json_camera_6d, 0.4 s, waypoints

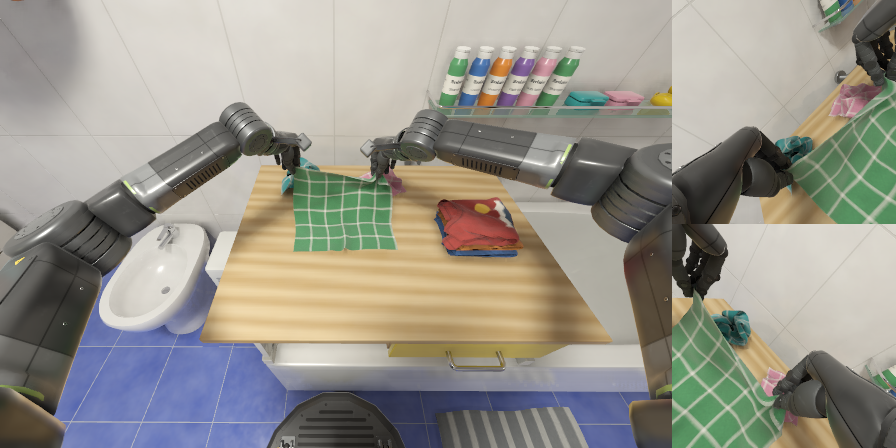R 112 -139 669, -5 54 84, -27 -82 51, 0, tips 14 40 126, 23 52 126, 3 52 127, -12 47 122, -27 49 110. L -113 -150 666, 5 54 84, -26 82 -51, 0, tips 13 -41 125, 22 -51 126, 4 -47 125, -13 -47 122, -28 -49 109. Base. Head 0 45. Camera 1373, 0 -67 -74
{"right": {"position": [0.112, -0.139, 0.669], "rotation": [-0.963, 0.199, -0.183, -0.266, -0.820, 0.506], "gripper": 0.000, "thumb": [0.014, 0.040, 0.126], "index": [0.023, 0.052, 0.126], "middle": [0.003, 0.052, 0.127], "ring": [-0.012, 0.047, 0.122], "little": [-0.027, 0.049, 0.110]}, "left": {"position": [-0.113, -0.150, 0.666], "rotation": [0.965, 0.195, -0.176, -0.258, 0.821, -0.509], "gripper": 0.000, "thumb": [0.013, -0.041, 0.125], "index": [0.022, -0.051, 0.126], "middle": [0.004, -0.047, 0.125], "ring": [-0.013, -0.047, 0.122], "little": [-0.028, -0.049, 0.109]}, "base": [0.000, 0.000, 0.000], "head": [0.002, 0.784]}

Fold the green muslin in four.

{"right": {"position": [0.112, -0.140, 0.684], "rotation": [-0.963, 0.199, -0.182, -0.265, -0.821, 0.505], "gripper": 0.000, "thumb": [0.016, 0.059, 0.120], "index": [0.020, 0.040, 0.122], "middle": [0.004, 0.046, 0.124], "ring": [-0.012, 0.047, 0.122], "little": [-0.027, 0.049, 0.110]}, "left": {"position": [-0.114, -0.151, 0.680], "rotation": [0.965, 0.194, -0.175, -0.257, 0.823, -0.507], "gripper": 0.000, "thumb": [0.016, -0.052, 0.122], "index": [0.021, -0.043, 0.123], "middle": [0.004, -0.047, 0.124], "ring": [-0.013, -0.047, 0.122], "little": [-0.028, -0.050, 0.109]}, "base": [0.000, 0.000, 0.000], "head": [0.002, 0.784]}
